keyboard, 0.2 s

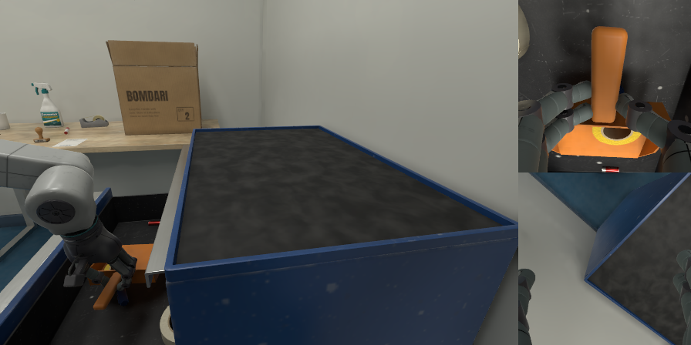R 189 -102 191, 0 100 0, -83 0 56, 126, tips 0 -75 146, 12 74 147, -12 74 147. L -302 416 423, 2 97 26, -100 3 -5, 17, tips 0 17 145, 12 -17 146, -12 -17 146. Camera 1159, 0 37 93, 100 -1 0

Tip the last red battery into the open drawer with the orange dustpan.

L> a3 r3 w3 k4 l4 x15
